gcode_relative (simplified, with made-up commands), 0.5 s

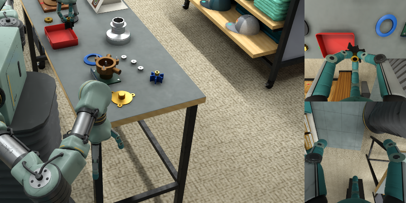R 386 -235 190, 0 0 -100, 0 100 0, 142, tips 0 -82 147, 71 41 147, -71 41 147. L 191 656 163, 1 0 -100, 80 -60 1, 16, tips 0 14 146, 12 -8 146, -17 -10 146. Base. Camera 478 -1132 1162, 6 76 -64, 100 -3 5

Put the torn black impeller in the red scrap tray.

T2 G91 G1 X-45.4 Y59.9 Z-43.7 A0.0 B0.0 C0.0 S1.2
